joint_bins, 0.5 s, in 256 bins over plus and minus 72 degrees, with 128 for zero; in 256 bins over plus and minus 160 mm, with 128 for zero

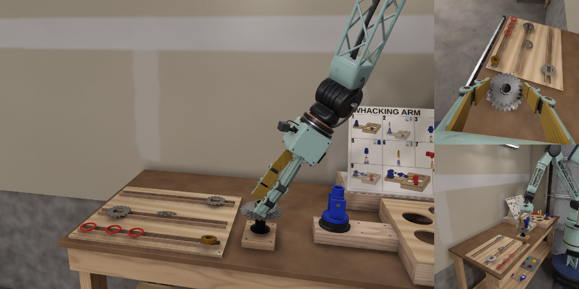R joints -42 30 129 85 27 43, 425 566 110, -9 52 -85, 99 17 0, 98. Torso joints 37. Base. Camera -468 508 519, 94 19 -27, 20 -98 1

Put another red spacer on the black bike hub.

127 124 126 117 129 141 88 128 128 128 128
